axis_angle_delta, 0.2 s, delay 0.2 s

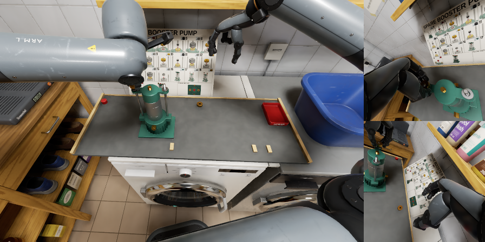R 582 -256 276, 0 -1 -100, 81 58 -1, 67, tips 16 5 124, 27 88 125, 6 89 125, -13 41 67. L 540 48 239, 0 0 -100, -91 -42 0, 19, tips 17 -28 123, 25 -63 125, 6 -64 125, -13 -40 64. Base. Head -12 52. Camera 124 -16 546, 61 -13 -78, -21 -98 0

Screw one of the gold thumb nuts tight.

right position: 0.0 0.0 0.0; gripper: 6.8; thumb: 0.0 -0.1 0.0; index: 0.0 0.0 0.0; middle: 0.0 0.0 0.0; ring: 0.0 0.0 0.0
left position: -0.1 0.0 -0.1; rotation: -0.02 0.00 -1.00 25.7; gripper: 0.3; thumb: 0.2 -1.8 -0.6; index: -0.1 1.0 -0.3; middle: 0.0 1.0 -0.3; ring: 0.0 0.0 -0.5
base: 0.0 0.0 0.0
